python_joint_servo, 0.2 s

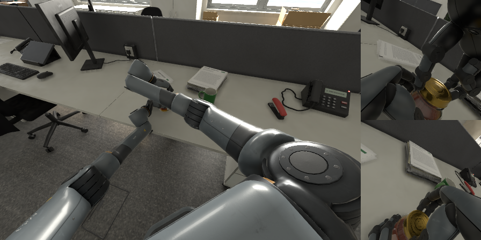R joints 65 16 -42 46 18 -108 112, 712 -206 834, 0 0 -100, 7 -100 0, 50, tips 16 12 124, 27 79 125, 6 79 124, -13 42 57. L joints 54 -1 -59 36 -2 0 126, 717 -203 781, 10 -90 -41, -99 -11 -1, 62, tips 18 0 124, 26 -78 125, 6 -79 124, -15 -76 121. Torso joints 551. Camera 122 -34 1303, 60 -29 -75, -44 -90 0
right.servo_j([1.128, 0.271, -0.727, 0.809, 0.309, -1.892, 1.955])
right.gripper.move(0.050)
right.move_thumb(0.016, 0.012, 0.124)
right.move_index(0.027, 0.079, 0.125)
right.move_middle(0.006, 0.079, 0.124)
right.move_ring(-0.013, 0.042, 0.057)
left.servo_j([0.941, -0.015, -1.021, 0.623, -0.040, 0.000, 2.193])
left.gripper.move(0.062)
left.move_thumb(0.018, 0.000, 0.124)
left.move_index(0.026, -0.078, 0.125)
left.move_middle(0.006, -0.079, 0.124)
left.move_ring(-0.015, -0.076, 0.121)
torso.move(0.551)

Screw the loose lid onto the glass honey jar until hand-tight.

right.servo_j([1.163, 0.241, -0.724, 0.732, 0.316, -1.904, 1.995])
right.gripper.move(0.036)
right.move_thumb(0.022, 0.057, 0.109)
right.move_index(0.025, 0.056, 0.120)
right.move_middle(0.006, 0.057, 0.118)
right.move_ring(-0.013, 0.041, 0.058)
left.servo_j([0.940, -0.014, -1.020, 0.630, -0.042, -0.006, 2.194])
left.gripper.move(0.048)
left.move_thumb(0.021, -0.044, 0.119)
left.move_index(0.024, -0.054, 0.119)
left.move_middle(0.006, -0.066, 0.121)
left.move_ring(-0.015, -0.068, 0.119)
